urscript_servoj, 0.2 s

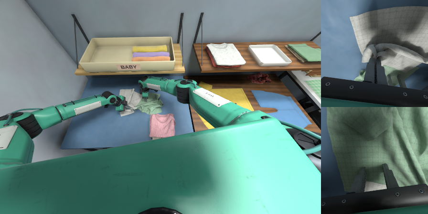R joints 60 -5 -95 31 80 -60 -43, 682 16 14, 0 8 -100, -99 16 1, 36. L joints 58 39 -96 84 77 -42 -53, 591 163 53, 12 -36 -92, 98 -12 18, 2. Torso joints 793. Base. Camera 121 -11 807, 49 -9 -87, -18 -98 0
servoj([1.0502, -0.0796, -1.6629, 0.5369, 1.3926, -1.0514, -0.7477]) # right
rq_move(171) # right
servoj([1.0201, 0.6742, -1.6668, 1.4598, 1.3413, -0.7381, -0.9330]) # left
rq_move(250) # left
set_torso([0.793])
set_base([0.000, 0.000, 0.0000])

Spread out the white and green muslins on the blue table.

servoj([1.0446, -0.0878, -1.6586, 0.5160, 1.4004, -1.0547, -0.7644]) # right
rq_move(189) # right
servoj([1.0207, 0.6741, -1.6665, 1.4595, 1.3431, -0.7395, -0.9343]) # left
rq_move(253) # left
set_base([0.000, 0.000, -0.0002])
